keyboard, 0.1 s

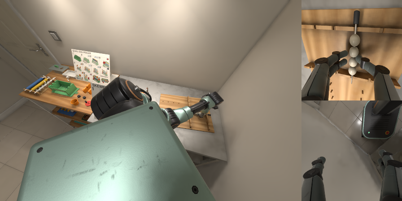R 270 685 -258, 2 99 -12, -47 12 88, 126, tips 0 -75 146, 12 74 147, -12 74 147. L 382 696 414, 3 98 20, -15 21 -97, 19, tips 0 18 146, 12 -17 147, -12 -19 147. Base. Head 66 52. Camera 1589, 0 79 61, 100 0 0

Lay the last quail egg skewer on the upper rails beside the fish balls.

L> x9 index 0 2 0 middle 0 2 0
